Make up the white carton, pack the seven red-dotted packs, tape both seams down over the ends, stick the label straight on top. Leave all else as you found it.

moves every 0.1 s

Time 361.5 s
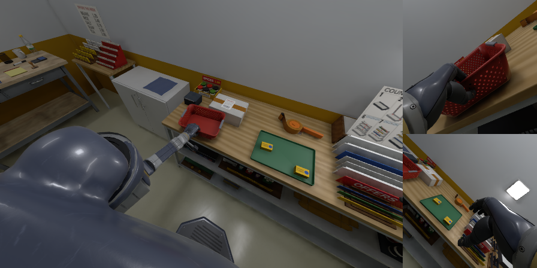C552 R631595260507593537518462591084t515497625i521596625m504596625r487596621l473596607e589602165 L499679398529582549459557429000t515464624i520450625m505450623r488452621l472412609e437625292 E531552

hold
hold
hold
L498499500
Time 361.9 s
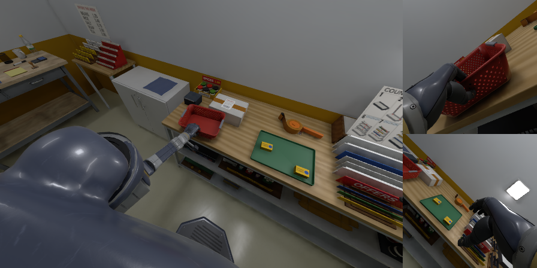C552 R631596260507593537518462591084t515497625i521596625m504596625r487596621l473596607e589602165 L499679398529582549459557429000t515464624i520450625m505450623r488452621l472412609e437625292 E531552

hold
hold
hold
L500500499t500492497i500505498m500501499r500501499l500499500
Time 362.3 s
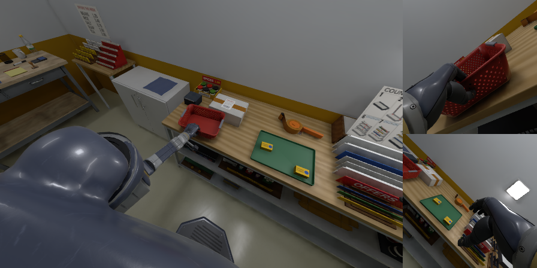C552 R631595260507593537518462591084t515497625i521596625m504596625r487596621l473596607e589602165 L499679398529582549459557429000t515464624i520450625m505450623r488452621l472412609e437625292 E531552

Lt500499500i500501500m500501500r500501500l500499500
L499499499t500501500i500498500m500498500r500498500
Lt500502500i500497500m500497500r500497500l500498499
Lt500502500i500496500m500495500r500495500l500496499
